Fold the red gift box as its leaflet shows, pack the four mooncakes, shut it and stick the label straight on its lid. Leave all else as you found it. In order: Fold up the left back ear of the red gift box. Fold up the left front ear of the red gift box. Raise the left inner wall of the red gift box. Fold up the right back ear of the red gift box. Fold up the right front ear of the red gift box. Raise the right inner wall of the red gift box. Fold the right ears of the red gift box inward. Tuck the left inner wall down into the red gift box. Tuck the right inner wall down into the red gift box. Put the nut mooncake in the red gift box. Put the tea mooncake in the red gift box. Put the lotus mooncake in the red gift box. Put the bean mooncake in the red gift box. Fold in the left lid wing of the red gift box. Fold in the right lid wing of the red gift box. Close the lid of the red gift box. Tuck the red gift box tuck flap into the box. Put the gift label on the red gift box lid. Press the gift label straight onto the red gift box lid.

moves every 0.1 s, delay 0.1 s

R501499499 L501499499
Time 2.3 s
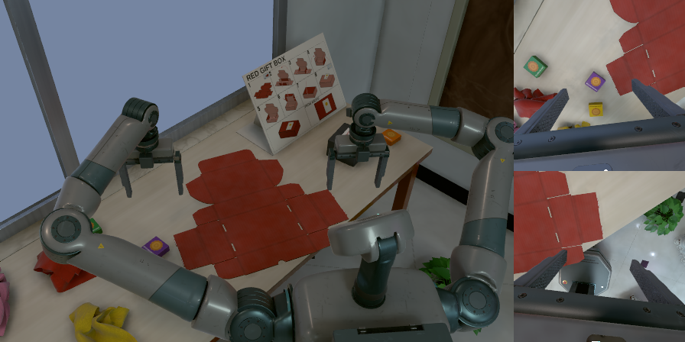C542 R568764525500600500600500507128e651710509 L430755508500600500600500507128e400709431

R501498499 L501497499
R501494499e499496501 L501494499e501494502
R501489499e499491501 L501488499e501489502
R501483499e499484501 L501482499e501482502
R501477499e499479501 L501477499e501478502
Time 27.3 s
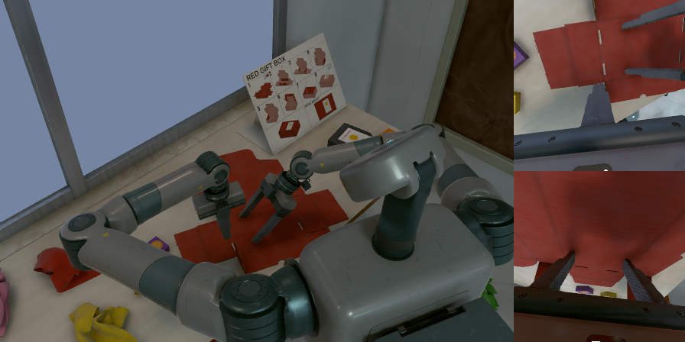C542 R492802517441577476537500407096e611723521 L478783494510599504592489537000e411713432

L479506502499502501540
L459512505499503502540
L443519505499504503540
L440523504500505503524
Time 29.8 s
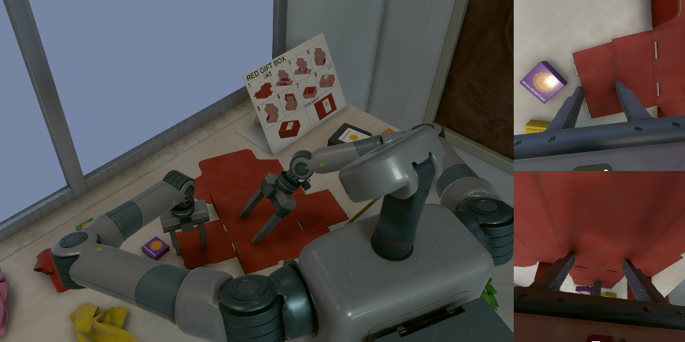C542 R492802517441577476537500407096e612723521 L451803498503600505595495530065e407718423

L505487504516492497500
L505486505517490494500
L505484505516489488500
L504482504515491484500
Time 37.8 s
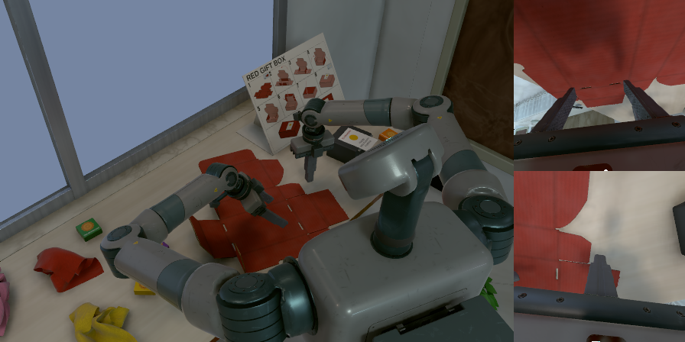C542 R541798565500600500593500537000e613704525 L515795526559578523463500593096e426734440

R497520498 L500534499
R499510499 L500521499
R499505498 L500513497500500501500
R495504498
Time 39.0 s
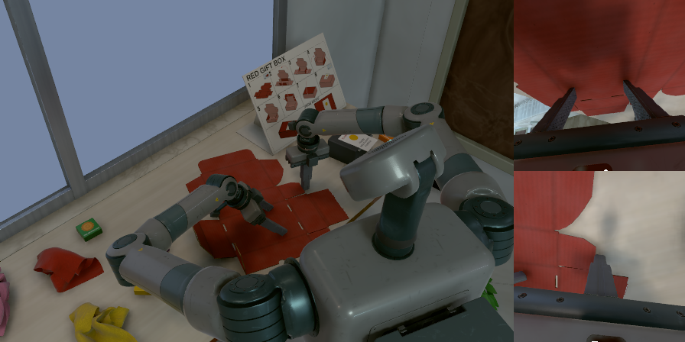C542 R539804563501600501593498537000e608708525 L515802526559577524462500593095e429739439

R490478495
R487477494
R483477493
R479479491
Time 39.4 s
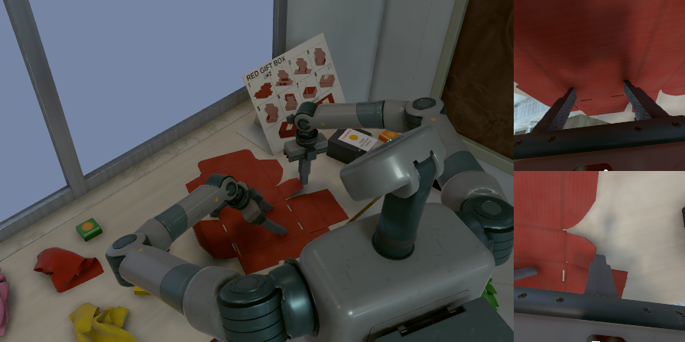C542 R537796563501600501593498537000e608705525 L515802526559577524462500593095e429739439

R476482490
R472489489499500503500
R470497488498500505500
R471505488497500506500
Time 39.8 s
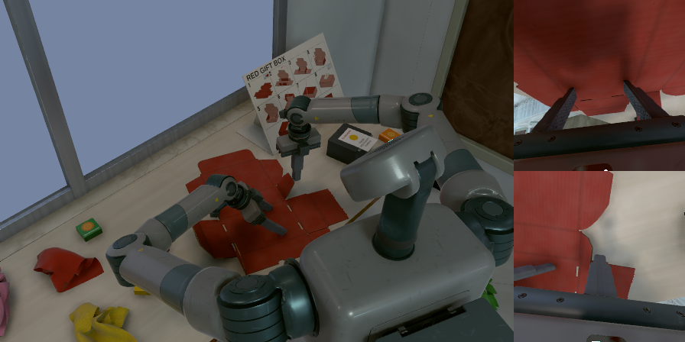C542 R529791559500600501593500537000e605701525 L515802526559577524462500593095e429739439

R474507490497500507500
R476511490497500507500
R477514491498500507500
R479517491497500508500
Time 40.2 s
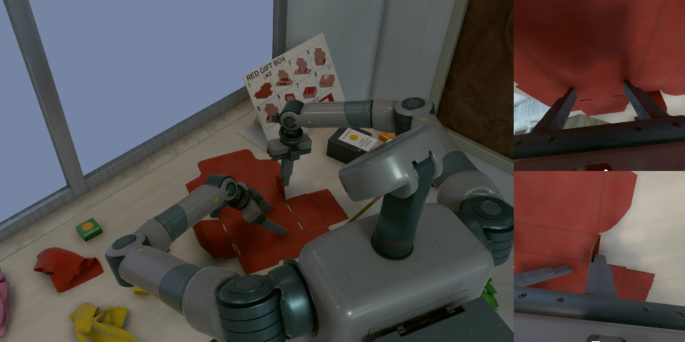C542 R520793556493600497592508537000e601705525 L515802526559577524462500593095e429739439

R480518492497500508500
R484521493498500506500
R487522495
R493517497
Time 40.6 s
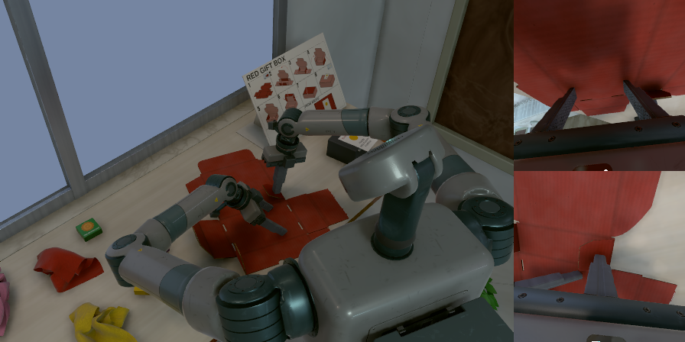C542 R514800553485599494592516537000e599710524 L515802526559577524462500593095e429739439

R497505499
R500480499
R503457497e508474506
R515448490500500499500e522467507
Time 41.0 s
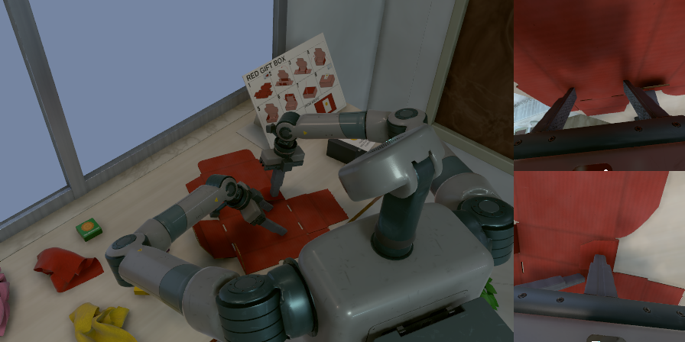C542 R513799553485599494591516537000e598712523 L515802526559577524462500593095e429739439

R529454481501500497500e533467506
R543470470501500495500e540474504
R551484462502500493500
R554498457502500492500
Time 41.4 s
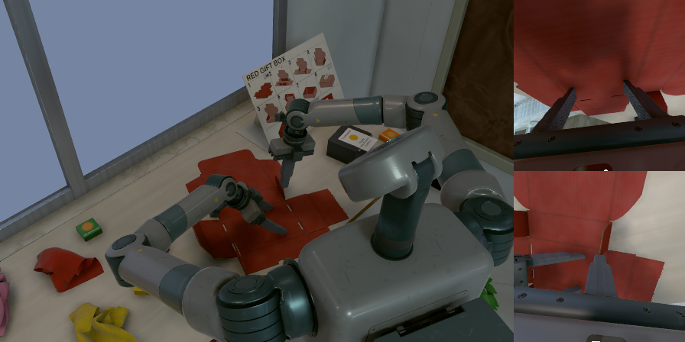C542 R522785546488599496592513537000e608701526 L515802526559577524462500593095e429739439

R553506453502500492500
R552512452502500492500
R551516453502500493500
R553521457501500494500
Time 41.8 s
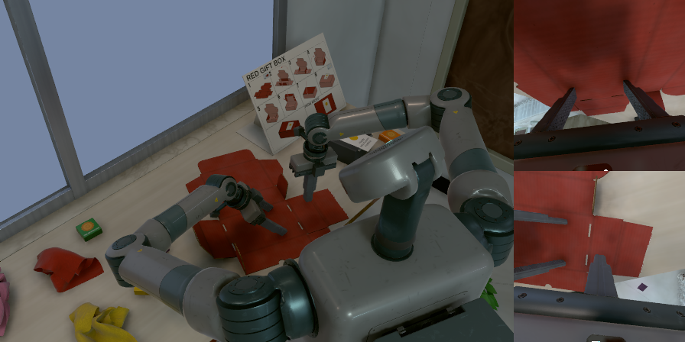C542 R540787531496600500593503537000e623698525 L515802526559577524462500593095e429739439

R552527462
R545536470
R533541478e524522491
R520538486e511520494
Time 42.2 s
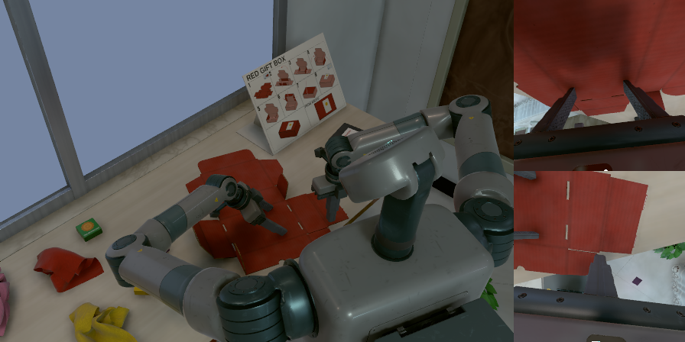C542 R556796519500600501593500537000e635701522 L515802526559577524462500593095e429739439

R507527493e501512498
R497515496
R490506496
R490500496
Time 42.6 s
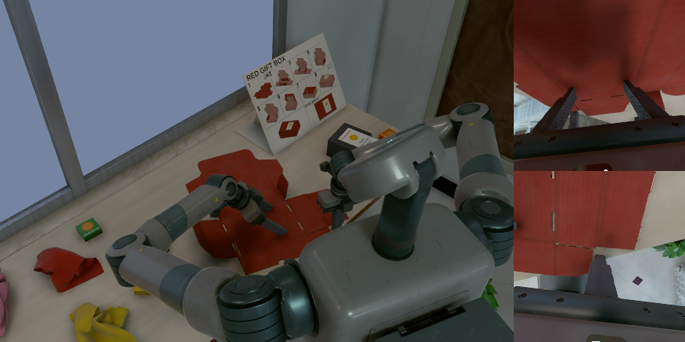C542 R559805517501600501593499537000e638706521 L515802526559577524462500593095e429739439

hold
R494498498
R494496498
R494491498
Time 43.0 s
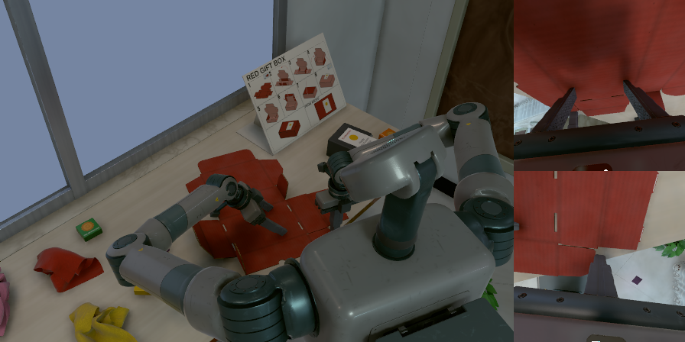C542 R558805516502600501593498537000e635706522 L515802526559577524462500593095e429739439

R493485498
R492481497
R489478496
R486477495
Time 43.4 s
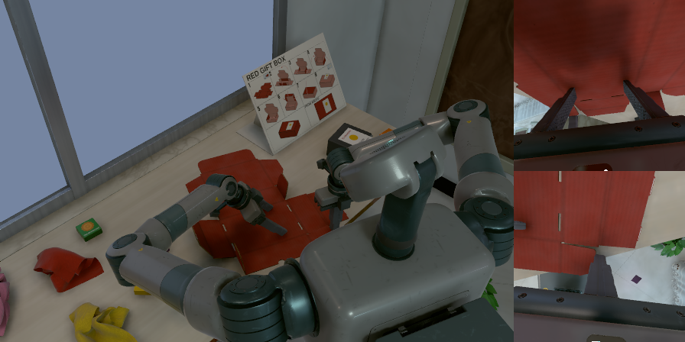C542 R557801516502600501593498537000e635705522 L515802526559577524462500593095e429739439

R482477494
R478479492
R475482491499500503500
R471489489499500504500
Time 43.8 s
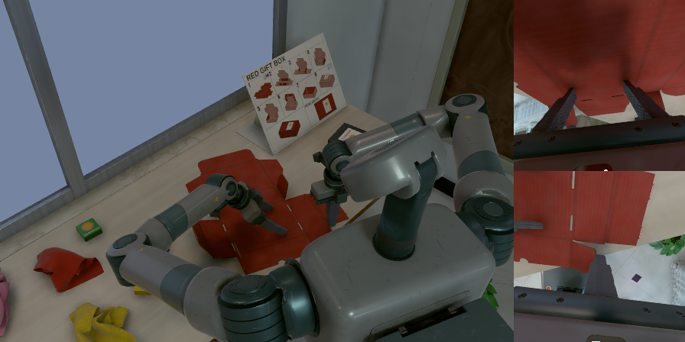C542 R553793514502600501593498537000e633701523 L515802526559577524462500593095e429739439

R469498489498500506500
R471505489498500506500
R474507490498500507500
R476511490498500507500
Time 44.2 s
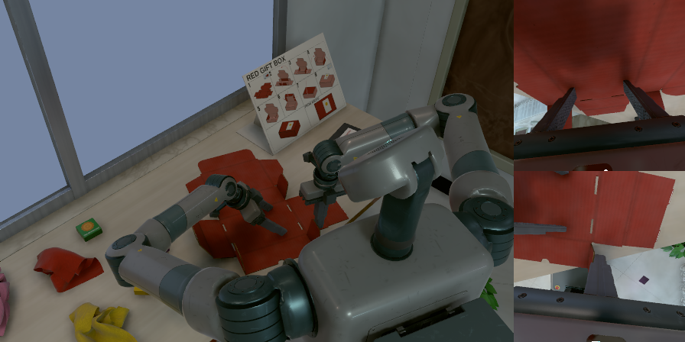C542 R543792510497600499593504537000e627701524 L515802526559577524462500593095e429739439

R477513491497500507500
R478516491497500508500
R480518492497500508500
R484521494498500506500e495516498
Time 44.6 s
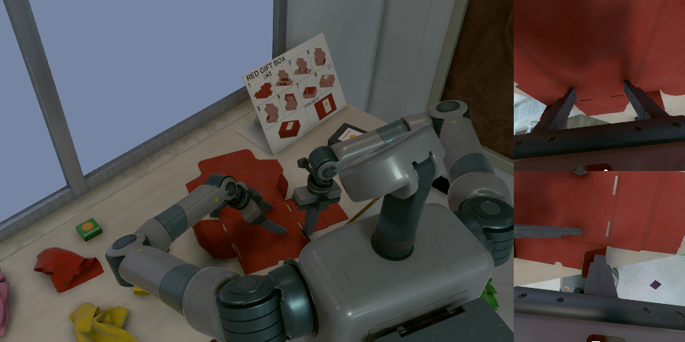C542 R536796507489599496592512537000e624706524 L515802526559577524462500593095e429739439

R488522495
R493517497
R496506498500500501500
R499483501
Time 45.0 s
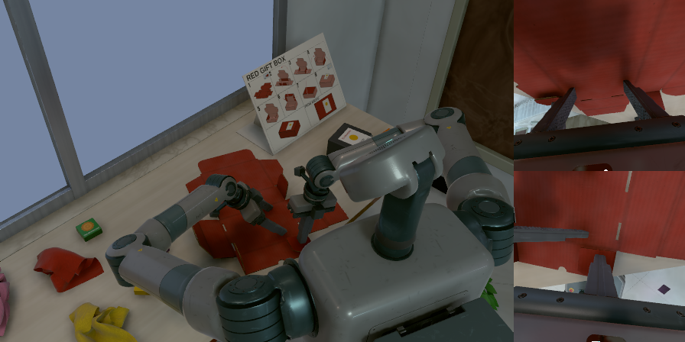C542 R532803505485599494592516537000e622711523 L515802526559577524462500593095e429739439

R501461503
R506449511500500499500
R513450521501500497500
R522464534501500495500
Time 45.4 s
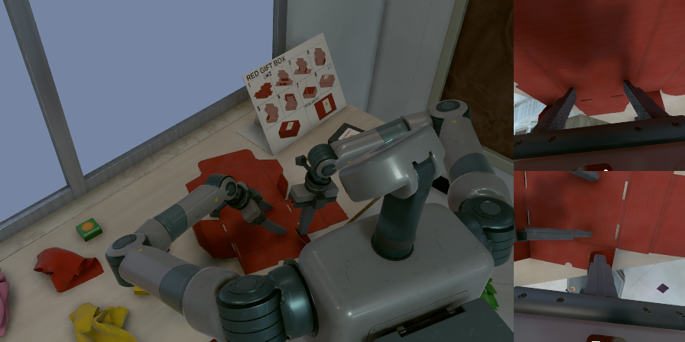C542 R533791507485599495592516537000e624706524 L515802526559577524462500593095e429739439

R528477541502499494500
R524490532
R514496518
hold
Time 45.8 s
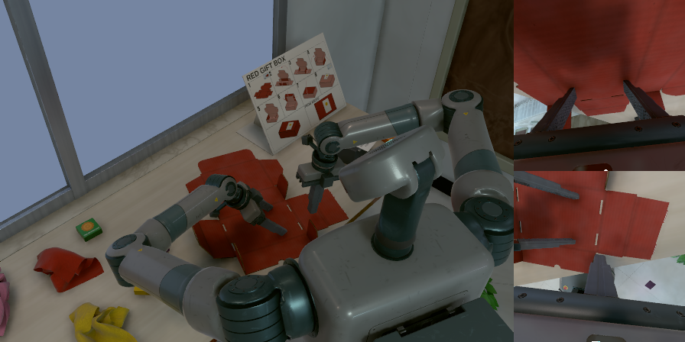C542 R540783519490599496592511538000e629698524 L515802526559577524462500593095e429739439

hold
hold
hold
hold
R501501500
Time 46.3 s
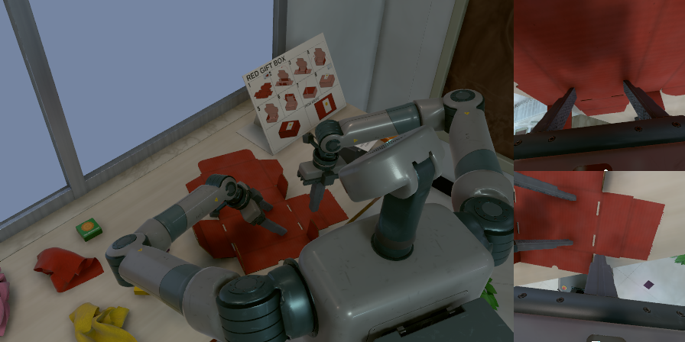C542 R541783520490599496592510538000e630698524 L515802526559577524462500593095e429739439

R501501501
hold
hold
R500500500
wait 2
R513506515501499499540e506497499
R526513530501497498540 Le504503502
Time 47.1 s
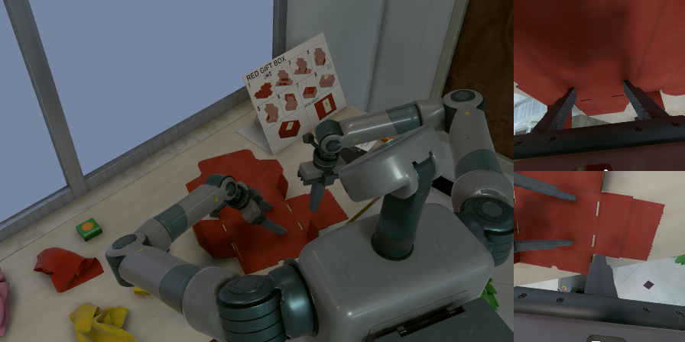C542 R541783520490599496592510538000e630698524 L515802526559577524462500593095e429739439

R537519542501496498540
R541522545501496498530
R541524544501496498500
R538522542502496497500
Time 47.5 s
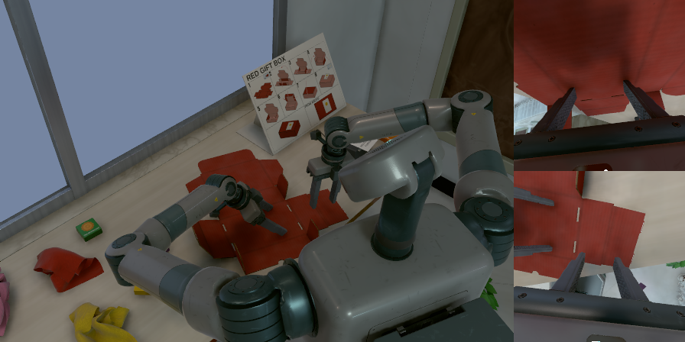C542 R550789531493600497591508541064e636698522 L515802526559577524462500593095e428739439

R527516530
R515508516501498499500
hold
R501500501
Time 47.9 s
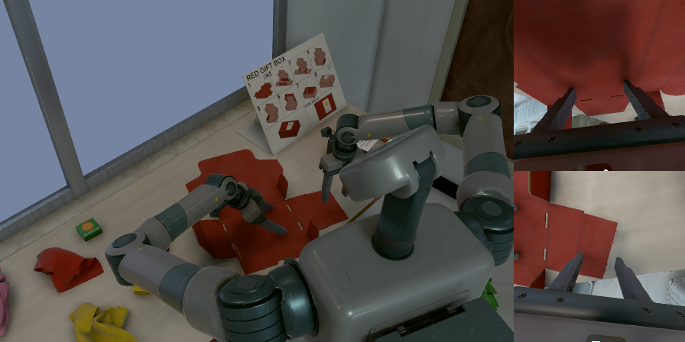C542 R560795543495600498589505545064e641701521 L515802526559577524462500593095e428739439

hold
hold
R497516499
R494530499
R494533498
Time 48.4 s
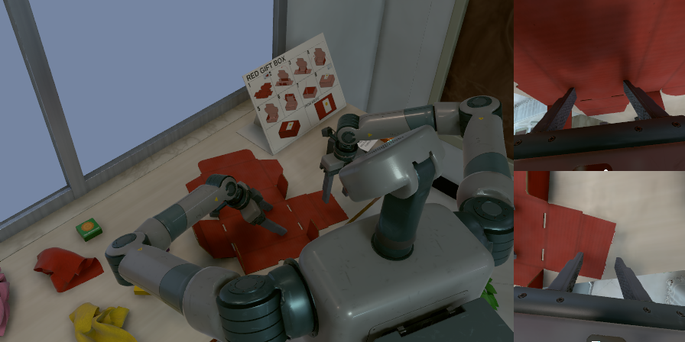C542 R560796543495600498589505545064e641701521 L515802526559577524462500593095e428739439

R495525499
R493512498
R490505496
R490502496500499500500
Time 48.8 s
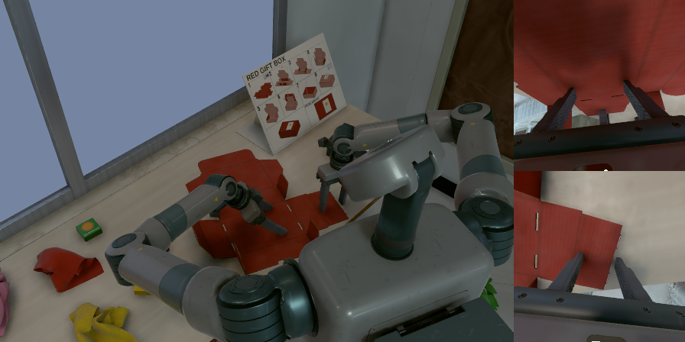C542 R559804543495600498589505545064e638706521 L515802526559577524462500593095e428739439

R491501496
R494498498
R495494498500500502500
R496491499503500504500
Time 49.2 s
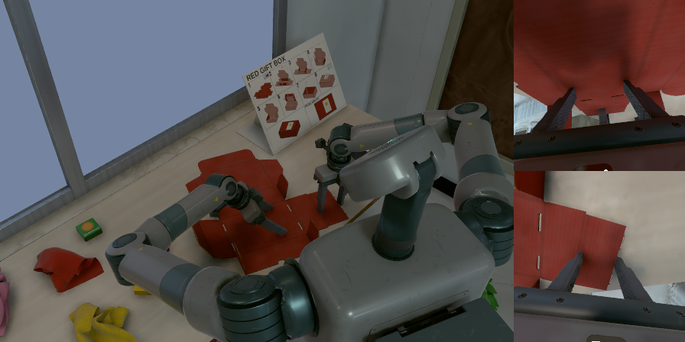C542 R557805542496600498589504545065e636706521 L515802526559577524462500593095e429738439

R495488499506500506500
R494487499509502509500
R493487499510504511500
R493486500510508513500
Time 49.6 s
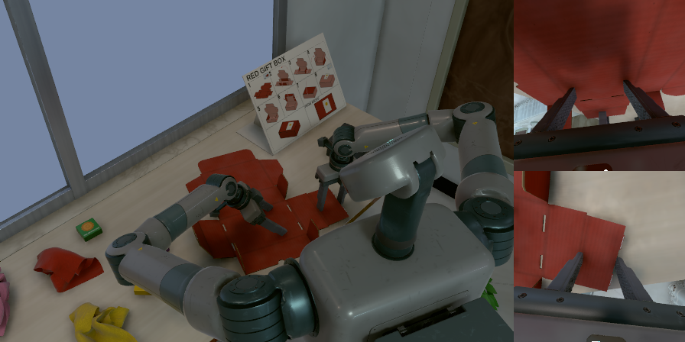C542 R557802542492600504589505545065e640705521 L515802526559577524462500593095e428738439

R493485501508510516500
R493483500504510519500
R493481500500509522500
R493479499496506525500e540500480
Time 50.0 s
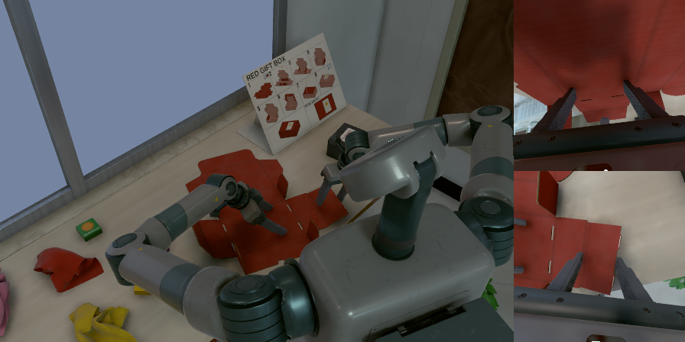C542 R556797542478596516592515536065e650706517 L515802526559577524462500593095e428738439

R492477498493503526500e539500479
R491474496492500524500
R488474495493498522500
R483479493494496516500
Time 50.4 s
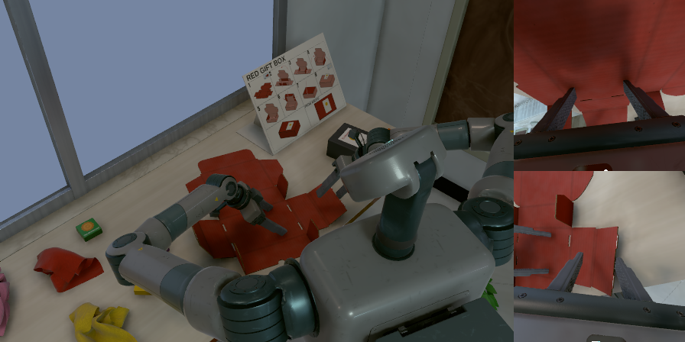C542 R554790542454588512586541530065e663706510 L515802526559577524462500593095e428738439

R478488490495494511500
R468502487496494504500
R462513484496495499500
R469514487497496498500
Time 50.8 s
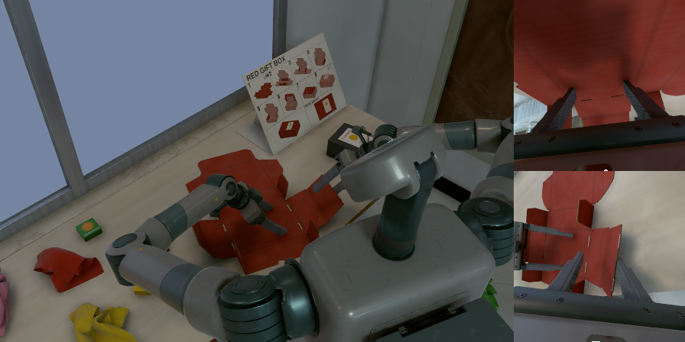C542 R548786539441581504578555531064e664707509 L515802526559577524462500593095e428739439

R482509492498498498460
R494503497499499499460
R499500499500500500460
R499500499500500500476
